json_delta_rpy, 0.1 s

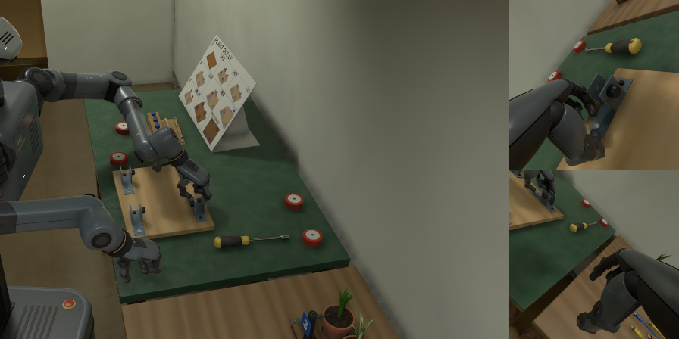R 491 -371 943, 1 0 -100, 87 49 0, 37, tips 17 9 123, 27 83 125, 6 44 75, -13 40 66. L 598 69 829, 1 0 -100, -98 22 -1, 10, tips 17 -27 108, 26 -64 109, 6 -44 71, -13 -41 64. Base. Camera 644 -1416 2022, 7 81 -58, 100 -2 9

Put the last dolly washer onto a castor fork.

{"left": {"position": {"x": 0.2, "y": -0.1, "z": 1.5}, "middle": {"middle_x": 0.0, "middle_y": 0.0, "middle_z": 1.1}}}
